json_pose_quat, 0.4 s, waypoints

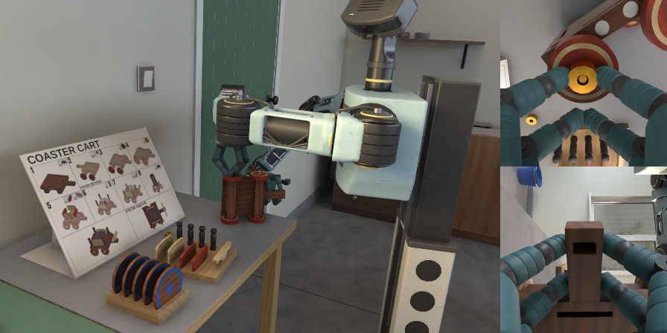R 305 -189 76, -40 91 0, 0 0 100, 19, tips 18 -17 130, 19 18 131, -19 18 131, -19 -17 130. L 428 -91 166, 0 -1 -100, -99 16 0, 16, tips 19 15 130, 19 -17 130, -19 -5 127, -19 6 127. Base. Camera 157 1051 533, 17 -94 -28, -98 -20 5
{"right": {"position": [0.305, -0.189, 0.076], "rotation": [0.146, 0.147, -0.692, -0.691], "gripper": 0.019, "thumb": [0.018, -0.017, 0.130], "index": [0.019, 0.018, 0.131], "middle": [-0.019, 0.018, 0.131], "ring": [-0.019, -0.017, 0.130]}, "left": {"position": [0.428, -0.091, 0.166], "rotation": [0.003, 0.649, -0.761, 0.003], "gripper": 0.016, "thumb": [0.019, 0.015, 0.130], "index": [0.019, -0.017, 0.130], "middle": [-0.019, -0.005, 0.127], "ring": [-0.019, 0.006, 0.127]}, "base": [0.000, 0.000, 0.000]}

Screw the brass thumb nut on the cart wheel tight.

{"right": {"position": [0.305, -0.190, 0.076], "gripper": 0.004, "thumb": [0.018, 0.010, 0.115], "index": [0.019, -0.022, 0.104], "middle": [-0.019, -0.022, 0.104], "ring": [-0.019, 0.022, 0.104]}, "left": {"position": [0.436, -0.094, 0.160], "rotation": [0.001, 0.483, -0.876, -0.002], "gripper": 0.000, "thumb": [0.018, -0.004, 0.122], "index": [0.020, 0.012, 0.115], "middle": [-0.019, 0.012, 0.117], "ring": [-0.019, -0.011, 0.117]}}
